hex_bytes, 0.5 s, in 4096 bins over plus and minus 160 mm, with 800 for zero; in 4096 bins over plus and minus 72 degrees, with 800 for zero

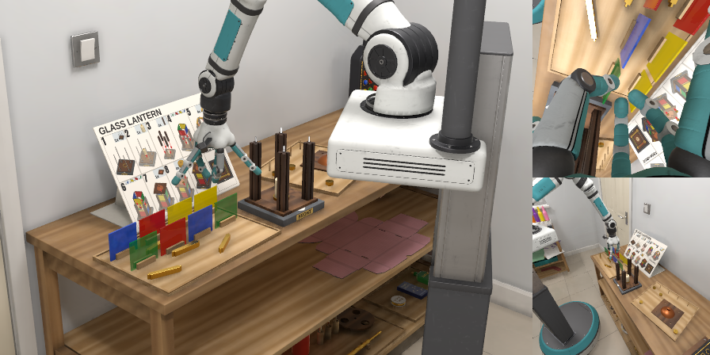R -128 813 1924, -5 100 5, -39 -6 92, 18, tips 0 -17 146, 113 -37 129, 10 14 146, -10 14 147, -110 -36 132. Base. Camera 988, 0 39 92, 100 -1 0

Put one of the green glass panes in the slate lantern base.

5DA97AA077E681A550E27800800800800800800800800800800800800800800800800800800
